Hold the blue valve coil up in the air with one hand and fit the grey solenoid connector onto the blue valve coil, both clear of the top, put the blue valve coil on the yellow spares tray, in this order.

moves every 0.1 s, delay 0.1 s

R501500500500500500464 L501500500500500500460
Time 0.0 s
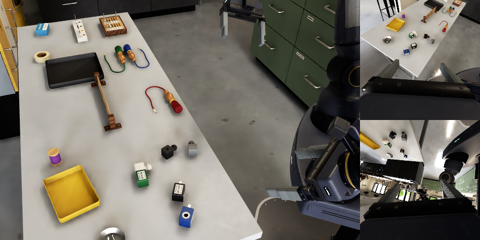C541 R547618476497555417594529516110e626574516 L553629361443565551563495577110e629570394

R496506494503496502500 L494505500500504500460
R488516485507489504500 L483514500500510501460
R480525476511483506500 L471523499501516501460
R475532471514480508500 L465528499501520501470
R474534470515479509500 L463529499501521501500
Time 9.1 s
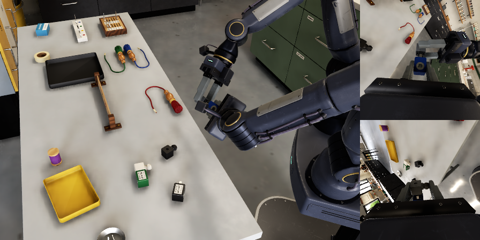C541 R518657451456569443554571544047e608577507 L525654442481544588553429547030e589575369

R504499497
R504499498
R504499497
R504499496
R505499495
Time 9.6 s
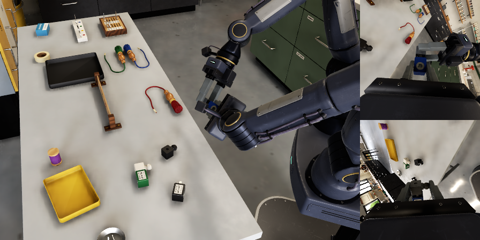C541 R519657450456569443554571544047e609577507 L525654442481544588553429547030e589575369

hold
hold
hold
R505499496
R507499493
R508499491
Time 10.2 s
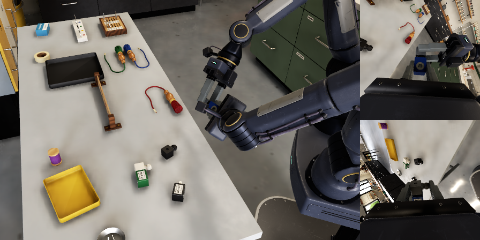C541 R520657449455569444555571544047e609576506 L526654442482544588554429547030e590575369

R509499490 L499499502501499500500
R510500489
R510500489
R509500490
hold
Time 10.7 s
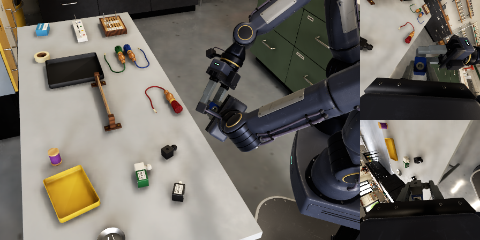C541 R521657447454570445555571544047e610576505 L526654441482544588553429546030e590575369

hold
R504499496
R501499499
R499499502 L498499504
R498500503
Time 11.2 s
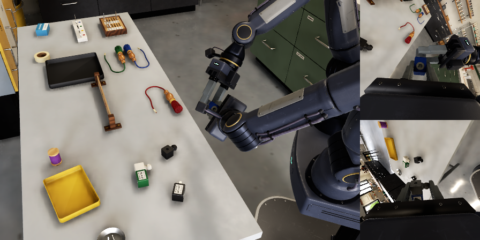C541 R521657448455570444555571544047e610576506 L526654441482544588553429546030e590575369

R498500504
R498499504
hold
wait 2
R501499501
R502500499500501500523
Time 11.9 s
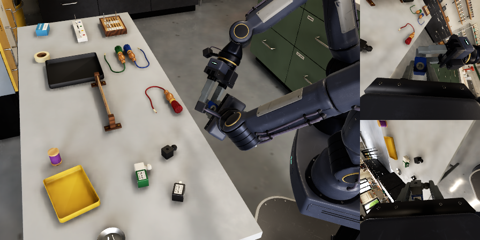C541 R520657448456570443554571545047e609576507 L525654442481543588553429547030e589575369

hold
hold
R501499500
hold
hold
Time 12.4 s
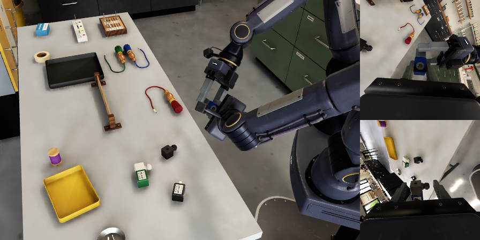C541 R520657448456570443555571545070e609576506 L525654442481543588553429546030e589575369

hold
hold
R510486511 L500499500
R519474522 L496500498499500501500
R522470526 L481502490498500505500
R520477524 L462505480496499509500
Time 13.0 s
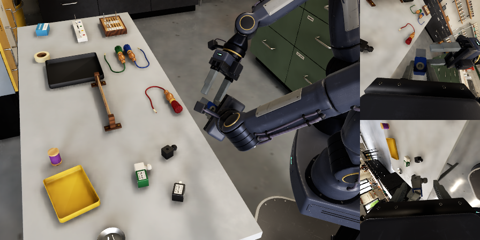C541 R525650453456569443554571544070e615574508 L524654441481544588554430547030e589575369

R512486515 L448507473495498512500
R506494507 L443508471494498513500
R503497503 L441508470494498513500
R504497504 L441508469494498513500
R509492510 L440507469494498514500
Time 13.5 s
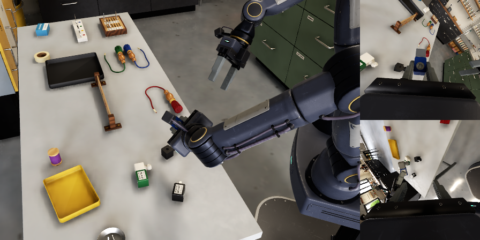C541 R529645459456570443555571545070e624573511 L496658427470547583566447554030e576579370

R514487517 L442507470494498514500e468521495
R513487516 L441507470494498514500
R508492510 L441507470495497514500
R504497503 L440506470495498514500
R502498502 L439507469494498514500
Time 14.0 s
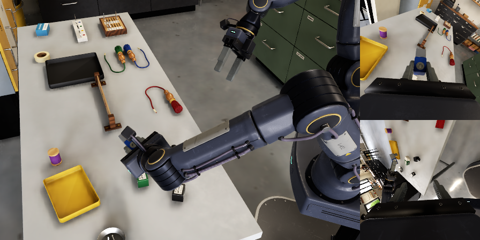C541 R533641465456570443555571544070e631572514 L466663411456547577574470561030e559590368

R502498501 L442507470494498514500
R503497502 L443508471494497513500
R503497503 L448512474495497512500
R504498503 L456517478496498511500
R503498502 L468519484497499508500
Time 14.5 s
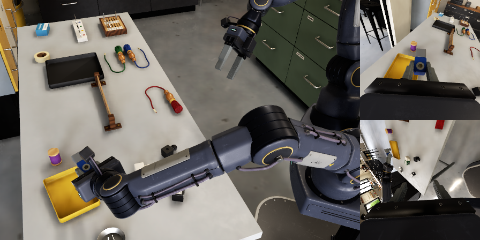C541 R534640466456570443555571545070e632572514 L438669396444545570576493565030e543609367

L478517489498499506500
L489509495
L497503498
hold
hold
L501505501500500500508
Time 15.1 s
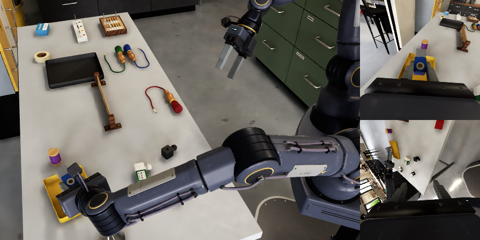C541 R534640466456570443555571545070e633572514 L430675391441542569576500565030e536622366

L501512501
L501516501
L501513501
L502510501
L502507501
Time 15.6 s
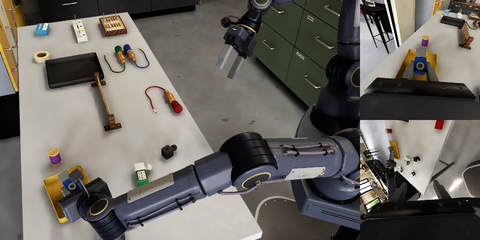C541 R534640466456570443555571545070e633572514 L429681391441542569576499565030e535625366

L501504500
L501502500
hold
R501500501 L501502500
L501502500
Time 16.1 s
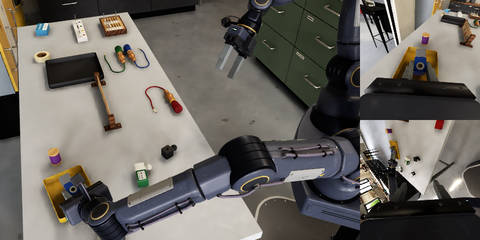C541 R534640466456570443555571545070e633572514 L430684391441542569576500565030e535627365

hold
L501500501
hold
hold
L501499501500500500520
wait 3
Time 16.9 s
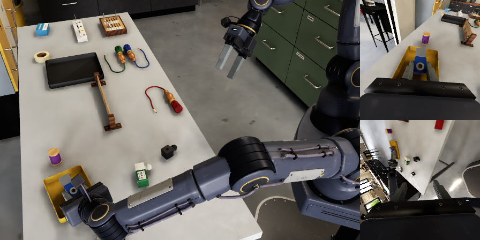C541 R534640466456570443555571545070e633572514 L429684391441542569576499565030e534627365

hold
hold
hold
hold
L506494496
L512484488
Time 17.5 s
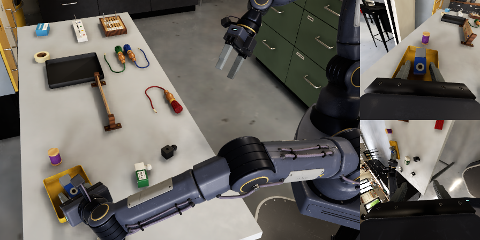C541 R534640466456570443555571545070e633572514 L429684391441542569576499565050e534627365

L518473480
L520465478
L519463480
L516465483
L513471487
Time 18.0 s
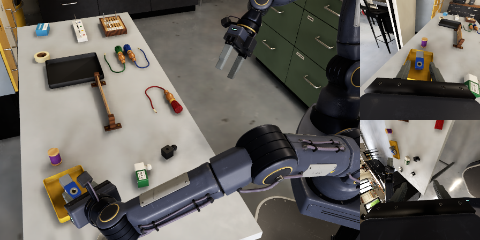C541 R534640466456570443555571545070e633572514 L438670382441542569575500566050e542615361

L511477489
L508485494
L504492497
hold
hold
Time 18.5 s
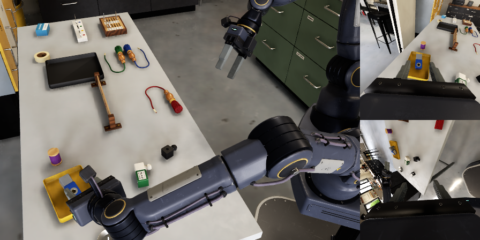C541 R534640466456570443555571545070e633572514 L442662378441542569576499566050e546609359

hold
hold
hold
hold
hold
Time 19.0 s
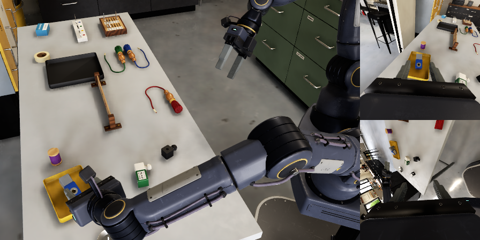C541 R534640466456570443555571545070e633572514 L441662378441542569576499565050e546609359

hold
hold
hold
hold
hold
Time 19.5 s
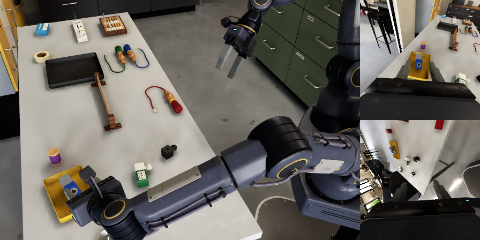C541 R534640466456570443555571545070e633572514 L441662378441542569576499565050e546609359

done
